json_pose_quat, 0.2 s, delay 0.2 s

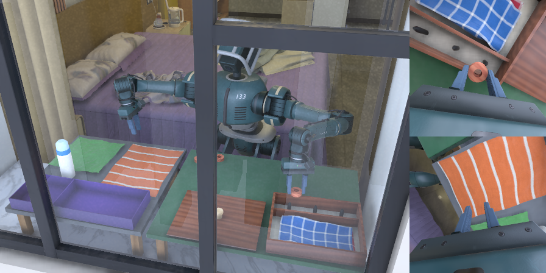R 444 -292 149, -4 18 -98, 100 7 -3, 29. L 482 436 94, 17 9 -98, 47 -88 0, 41. Base. Camera 1729 712 1053, -76 -40 -51, -45 89 -1
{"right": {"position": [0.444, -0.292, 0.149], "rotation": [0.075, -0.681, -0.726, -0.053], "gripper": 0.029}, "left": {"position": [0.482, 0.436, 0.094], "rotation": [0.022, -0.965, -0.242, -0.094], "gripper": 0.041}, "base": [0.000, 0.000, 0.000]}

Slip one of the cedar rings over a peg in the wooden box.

{"left": {"position": [0.473, 0.529, 0.093], "rotation": [0.024, -0.965, -0.243, -0.095], "gripper": 0.031}}
